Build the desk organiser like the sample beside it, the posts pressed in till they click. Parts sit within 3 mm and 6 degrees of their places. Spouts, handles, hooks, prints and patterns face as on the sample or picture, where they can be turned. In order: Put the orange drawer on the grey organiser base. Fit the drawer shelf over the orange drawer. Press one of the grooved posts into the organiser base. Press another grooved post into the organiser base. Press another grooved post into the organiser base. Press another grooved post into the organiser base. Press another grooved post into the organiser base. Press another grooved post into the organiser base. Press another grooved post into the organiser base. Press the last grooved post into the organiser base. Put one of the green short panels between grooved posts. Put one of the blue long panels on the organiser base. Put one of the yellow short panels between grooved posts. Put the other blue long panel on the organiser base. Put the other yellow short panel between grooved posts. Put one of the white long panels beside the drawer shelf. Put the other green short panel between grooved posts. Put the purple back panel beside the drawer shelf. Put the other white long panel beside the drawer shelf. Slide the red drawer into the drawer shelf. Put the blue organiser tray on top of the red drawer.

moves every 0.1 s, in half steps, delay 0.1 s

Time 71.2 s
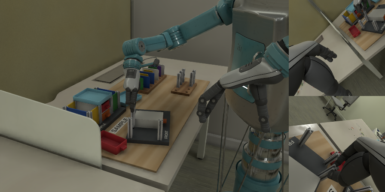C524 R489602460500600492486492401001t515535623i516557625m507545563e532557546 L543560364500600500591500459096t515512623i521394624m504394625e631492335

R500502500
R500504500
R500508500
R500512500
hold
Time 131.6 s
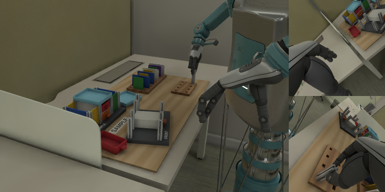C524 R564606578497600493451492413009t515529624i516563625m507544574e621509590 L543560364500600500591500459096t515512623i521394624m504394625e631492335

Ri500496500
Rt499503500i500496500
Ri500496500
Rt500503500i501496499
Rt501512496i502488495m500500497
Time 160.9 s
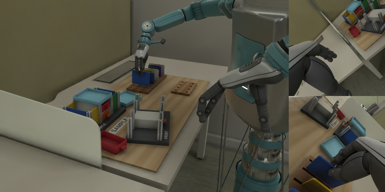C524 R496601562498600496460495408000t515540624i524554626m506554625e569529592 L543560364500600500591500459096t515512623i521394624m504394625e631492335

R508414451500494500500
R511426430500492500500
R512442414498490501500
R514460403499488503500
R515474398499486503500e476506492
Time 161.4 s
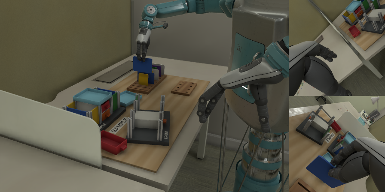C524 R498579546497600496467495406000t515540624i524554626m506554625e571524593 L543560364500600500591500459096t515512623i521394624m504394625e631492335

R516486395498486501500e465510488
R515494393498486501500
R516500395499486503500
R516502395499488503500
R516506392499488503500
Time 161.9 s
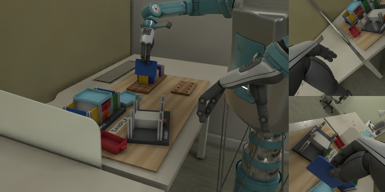C524 R502577521496600496478495403000t515540624i524554626m506554625e563527590 L543560364500600500591500459096t515512623i521394624m504394625e631492335

R516512395498488501500
R513518412498488501500
R510522433498490501500
R507526461
R504526485
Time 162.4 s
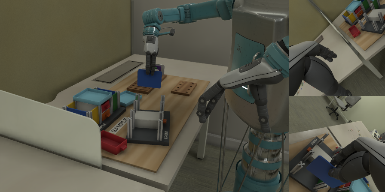C524 R505580496495600495488494401000t515540624i524554626m506554625e549535581 L543560364500600500591500459096t515512623i521394624m504394625e631492335

R502518499500500500500
hold
hold
hold
R500502500
R501506502497498499500
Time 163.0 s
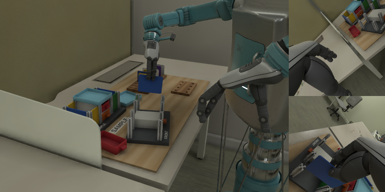C524 R506584494495600495489494401000t515540624i524554626m506554625e549537580 L543560364500600500591500459096t515512623i521394624m504394625e631492335

R501510502496498501500
R499510503
R500510500
R500508500
R502506499
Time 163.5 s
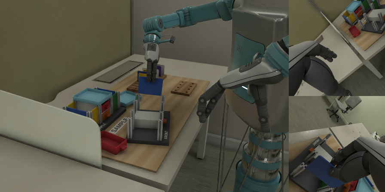C524 R506587494494600493490492401000t515540624i524554626m506554625e550538580 L543560364500600500591500459096t515512623i521394624m504394625e631492335

R507504500
R509504499
R504504499
R500506500501500497500
R497510499499500496500
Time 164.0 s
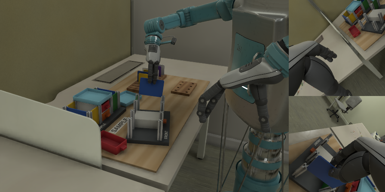C524 R507588494494600493490492401000t515540624i524554626m506554625e550538581 L543560364500600500591500459096t515512623i521394624m504394625e631492335

R496510501499500496500
hold
hold
R498510501499500496500
R496520501497498492500
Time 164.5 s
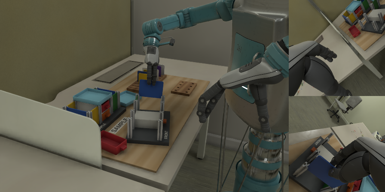C524 R507589494497600493489492401000t515540624i524554626m506554625e550539580 L543560364500600500591500459096t515512623i521394624m504394625e631492335

R496528501498498494500t501515494i498491496m500493497
R496532501499500496500e496506493
R497540499
R500544500
R500544500
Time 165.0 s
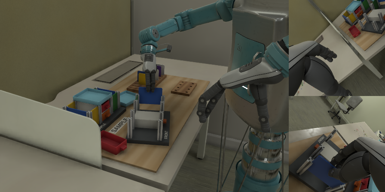C524 R506598494502600492490492401000t515540624i524554625m507554625e549542578 L543560364500600500591500459096t515512623i521394624m504394625e631492335

R500536500
R500526500
R500518500
hold
hold
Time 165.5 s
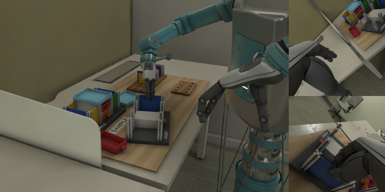C524 R506606494502600492490492401000t515540624i524554625m507554625e549545577 L543560364500600500591500459096t515512623i521394624m504394625e631492335

R501502502
hold
Rt501512496i498493498m499495498
Rt500504499i499498499m500498499
R500502500t500499500i500501500m500501500
Rt500499500m500501500
Rt500498500i500502500m500502500
Rt500498500i500502500m500502500
Rt500495500i500505500m500505500
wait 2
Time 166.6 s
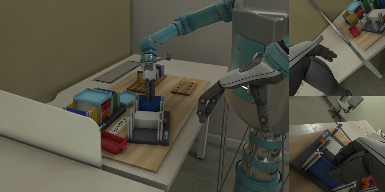C524 R506606494502600492490492401008t515536624i524558626m507559625e549545577 L543560364500600500591500459096t515512623i521394624m504394625e631492335

hold
R500496500
R500480500
R499462503
R499450520500502500500
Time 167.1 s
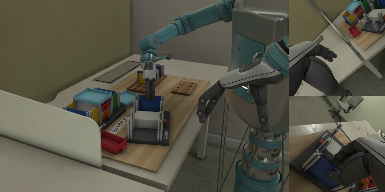C524 R506604494502600492490492401012t515533624i524561626m507561625e549545577 L543560364500600500591500459096t515512623i521394624m504394625e631492335

R496448541500504500500
R493458568501508502500
R490472589501510502500
R492484599502512499500
R492490602502512499500
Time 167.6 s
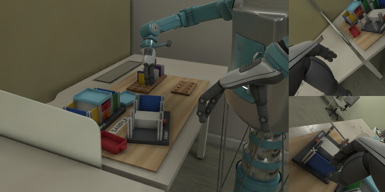C524 R505593508500600492485492402012t515533624i524561626m507561625e556537585 L543560364500600500591500459096t515512623i521394624m504394625e631492335

R489494602501512502500
R491498600501512502500
R491500600502512499500
R491502600502510499500
R491506600503510501500
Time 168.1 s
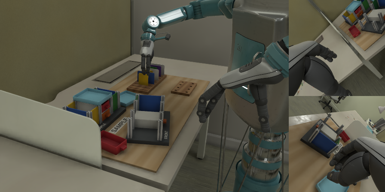C524 R502592534499600493474493404012t515533624i524561626m507561625e568528592 L543560364500600500591500459096t515512623i521394624m504394625e631492335

R491508600503512501500
R491514600503512501500
R491520598501512502500
R493528582500510500500
R494532562502508499500
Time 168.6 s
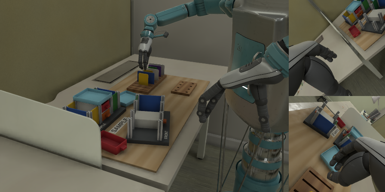C524 R500595563498600494463493407012t515533624i524561626m507561625e573525594 L543560364500600500591500459096t515512623i521394624m504394625e631492335

R498532536
R498526516
R499516506
hold
hold
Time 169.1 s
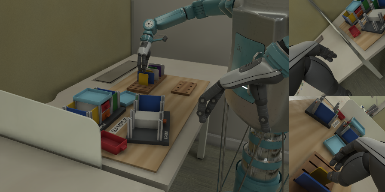C524 R499601570498600495461494408012t515533624i524561626m507561625e571528593 L543560364500600500591500459096t515512623i521394624m504394625e631492335

hold
R500508500
R500516500499502503500
R500524500
R500526500e493506497
R499524498e491506497
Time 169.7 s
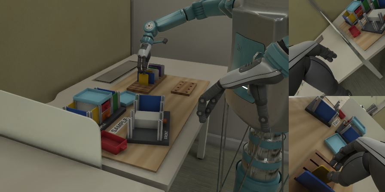C524 R499605570497600495460494409012t515533624i524561626m507561625e571529592 L543560364500600500591500459096t515512623i521394624m504394625e631492335

R499518498
R500510500 L500500500
hold
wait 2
Rt500505500i500494500m500495500
hold
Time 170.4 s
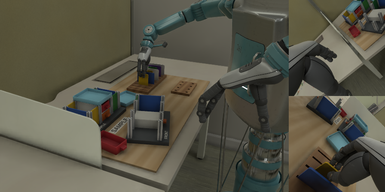C524 R499608570497600495460494409012t515533624i524560626m507561625e570530592 L543560364500600500591500459096t515512623i521394624m504394625e631492335

Ri500494500m500495500
Rt500504500i500494500m500495500
Rt500504500m500495500
Rt500503499i499497498m500499499
Rt501509496i498495497m499497497
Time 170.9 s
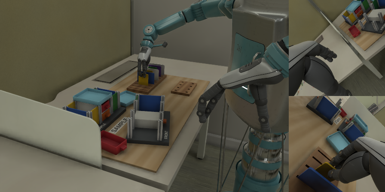C524 R499608570497600495460494409001t515538625i525553627m507554626e570530592 L543560364500600500591500459096t515512623i521394624m504394625e631492335

Rt502516493i498493496m499494496
Rt502517494i498492497
Rt502515494
Rm499493497
Ri497491496
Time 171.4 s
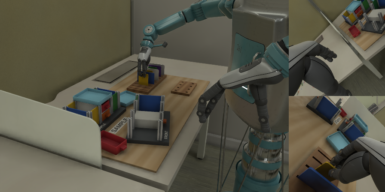C524 R499608570497600495460494409000t515540624i524553626m507554625e570530592 L543560364500600500591500459096t515512623i521394624m504394625e631492335

hold
R500490500
R500470500
R499448496500502500500
R499430484500504500500
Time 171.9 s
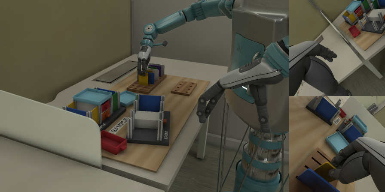C524 R499604570497600495460494409000t515540624i523553625m506554625e571528593 L543560364500600500591500459096t515512623i521394624m504394625e631492335

R498420468500510500500
R495420446500516500500
R493428425501522502500
R493444411501528502500
R493458401501530502500
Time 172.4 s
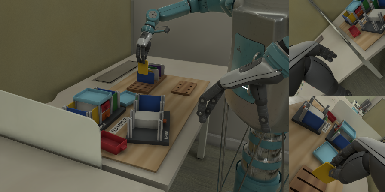C524 R497585557496600496448495415000t515540624i523553625m506554625e577520595 L543560364500600500591500459096t515512623i521394624m504394625e631492335

R493468396500532500500
R491476395498534501500
R490482393499534503500
R491486390501534502500
R489490391501534502500e425546468
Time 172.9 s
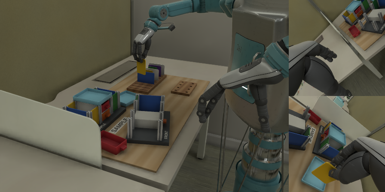C524 R496578532494600499428495431000t515540624i523553625m506554625e572523594 L543560364500600500591500459096t515512623i521394624m504394625e631492335

R489496394501536502500
R489498394501536502500
R489498391501536502500
R489498391501534502500
R489500391501534502500
